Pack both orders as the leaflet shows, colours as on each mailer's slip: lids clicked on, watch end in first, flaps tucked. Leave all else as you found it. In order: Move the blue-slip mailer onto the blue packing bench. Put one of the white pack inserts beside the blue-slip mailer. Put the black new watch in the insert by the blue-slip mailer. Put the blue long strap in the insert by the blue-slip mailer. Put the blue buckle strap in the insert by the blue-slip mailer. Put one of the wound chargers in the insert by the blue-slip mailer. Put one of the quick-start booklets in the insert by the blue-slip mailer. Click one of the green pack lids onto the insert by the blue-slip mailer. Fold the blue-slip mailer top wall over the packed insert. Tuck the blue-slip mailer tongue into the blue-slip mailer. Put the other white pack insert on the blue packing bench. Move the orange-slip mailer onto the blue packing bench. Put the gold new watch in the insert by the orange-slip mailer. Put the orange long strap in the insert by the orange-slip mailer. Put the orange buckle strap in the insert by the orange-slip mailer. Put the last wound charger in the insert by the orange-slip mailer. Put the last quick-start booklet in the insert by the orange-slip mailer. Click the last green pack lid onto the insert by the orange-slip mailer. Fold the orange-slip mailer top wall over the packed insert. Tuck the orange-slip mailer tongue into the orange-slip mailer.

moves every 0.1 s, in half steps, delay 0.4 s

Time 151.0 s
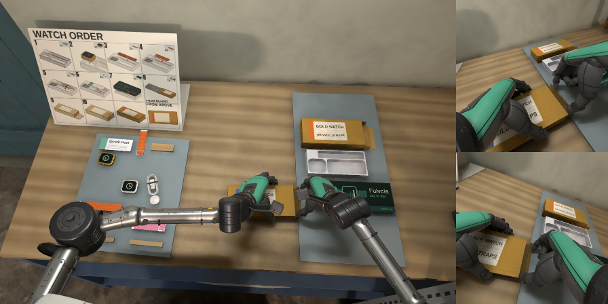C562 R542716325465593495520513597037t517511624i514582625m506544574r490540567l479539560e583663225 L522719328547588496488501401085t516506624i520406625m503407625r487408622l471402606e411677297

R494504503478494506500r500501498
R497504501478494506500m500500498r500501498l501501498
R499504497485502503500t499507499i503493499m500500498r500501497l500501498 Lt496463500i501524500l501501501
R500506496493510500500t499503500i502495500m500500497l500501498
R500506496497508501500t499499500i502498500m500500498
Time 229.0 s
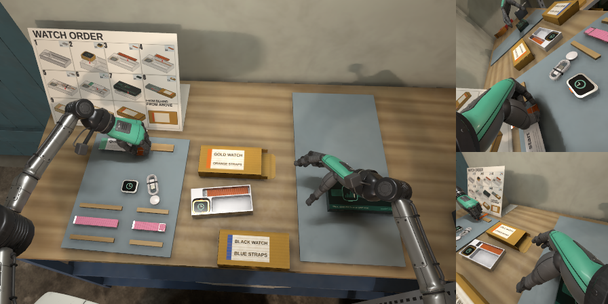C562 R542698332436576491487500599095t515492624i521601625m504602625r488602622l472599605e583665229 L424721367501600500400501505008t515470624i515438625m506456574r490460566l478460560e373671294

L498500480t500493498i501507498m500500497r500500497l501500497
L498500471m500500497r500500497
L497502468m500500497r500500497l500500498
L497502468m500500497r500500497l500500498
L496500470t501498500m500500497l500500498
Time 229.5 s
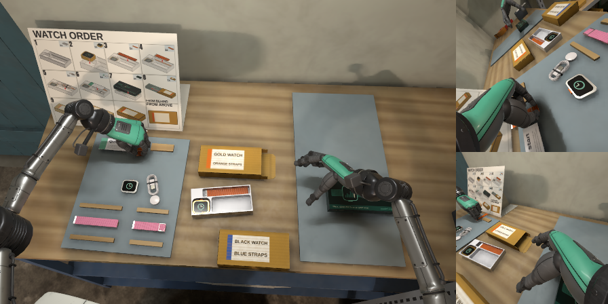C562 R542698332436576491487500599095t515492624i521601625m504602625r488602622l472599605e583665229 L424720366501600500400501505001t515466624i516444625m506456572r490460564l479460558e372671293

L496500470m500500497r500499498l500499498
L497500468
L500500477
L500502488
hold
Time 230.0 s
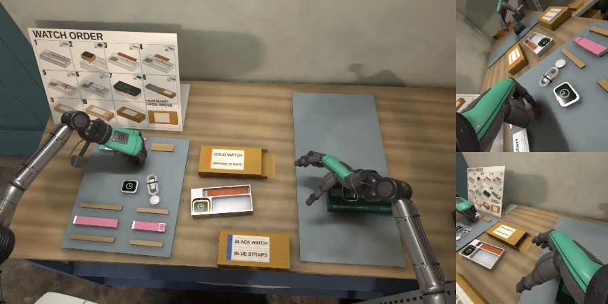C562 R542698332436576491487500599095t515492624i521601625m504602625r488602622l472599605e583665229 L423720358501600500400501505000t515465624i516445625m507456568r490460560l479460555e363672289

hold
hold
L499490502r500499499
L501478505t501503500i500496500m500500502r500500501l500501501
L501470522t500511501i499486501m500500505r500501504l501501504
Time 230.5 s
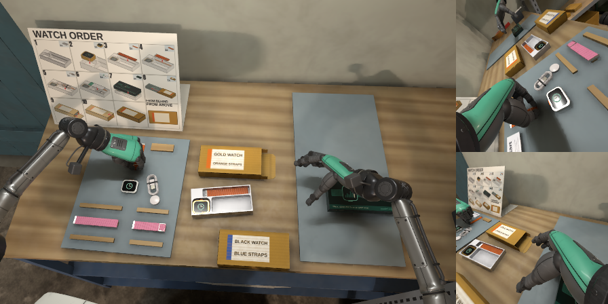C562 R542698332436576491487500599095t515492624i521601625m504602625r488602622l472599605e583665229 L423720354501600500400501505000t515465624i516445625m507456566r490459559l479459554e359672286

L501470538t500517501i499479501m500500504l500500503
L502470549499502502500t500515501i499483501l500500503e549474531
L503472548t500509500m500500502r500500502
L501482531501500503500m500500504r500500502l500500502
Lr500500502l500500501
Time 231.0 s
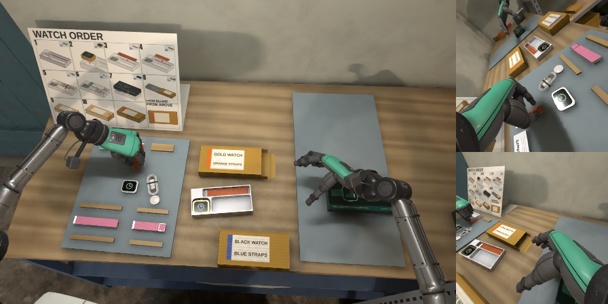C562 R542698332436576491487500599095t515492624i521601625m504602625r488602622l472599605e583665229 L423716357501600500400501505010t515471624i516436625m507456570r490460562l479460556e360671287

Lr500500502
Ll500501501
hold
Lt500503500i500495500
Lt500512501i500486501
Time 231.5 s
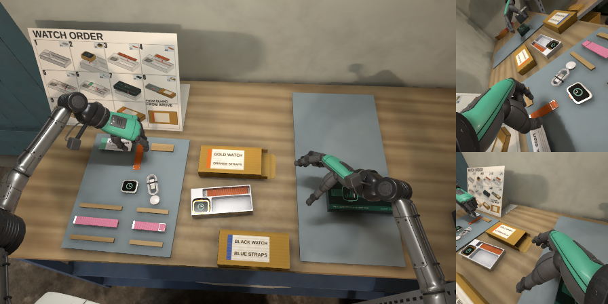C562 R542698332436576491487500599095t515492624i521601625m504602625r488602622l472599605e583665229 L423711365500600499400500506028t515483625i515424626m507456574r490460565l478460559e370667293

Lt500522500i500477499
Lt500524498i500479498l501500500
Lt500517497i500485497
Lt500509498
hold
hold
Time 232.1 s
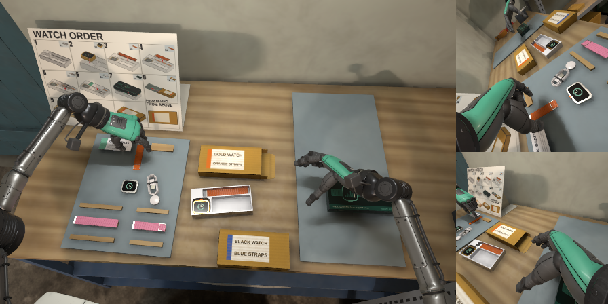C562 R542698332436576491487500599095t515492624i521601625m504602625r488602622l472599605e583665229 L423711365500600499400500506041t515491625i515413627m507456574r490460566l478461560e370667293

hold
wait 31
L500504500t500495501i500505501
L500508500t500489502i500513502
L500510500t500485501i500517498
L500508500t500487497i500514493
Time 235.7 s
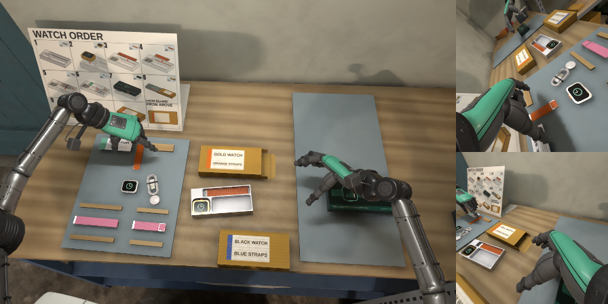C562 R542698332436576491487500599095t515492624i521601625m504602625r488602622l472599605e583665229 L423711365500600499400500506072t515512623i515394623m507456574r490460566l479461560e370667293

L498508499t500490492i500512486
L499508497t500490485i501511485
L500508500t501491485i502510490
L500508500t501489490i501509496
L498508499501502498500t501489496i500503500
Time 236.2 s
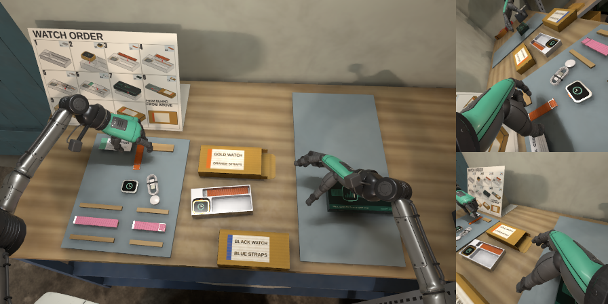C562 R542698332436576491487500599095t515492624i521601625m504602625r488602622l472599605e583665229 L423714365500600499400500506045t515495623i515415620m507456574r490460566l479461560e370668293

L498508499t500497500i500501500
L498510499t500499499i501504499m500500498r500500498l500500498
L501510498t500499499i500502500m499500500r499500500l499500500
L500508500t500497499l500500501
L500506500t500501500i500501500m500500501r500500501l500500501
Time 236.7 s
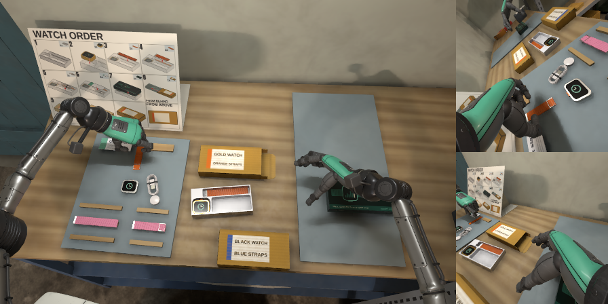C562 R542698332436576491487500599095t515492624i521601625m504602625r488602622l472599605e583665229 L423716365501600500400501506022t516479607i517428608m507456574r490460566l479461560e370669293

L498508499t500499499i500503499m500500498r500499498l501500499
L499508497t501500500i500501500m501500500r501500500l501500500
L498508499t500497500i500502500m500500499r500500499l500500499
L500510500t501499501i500498501m500500501r500500501l500500501
L500516500t500499500
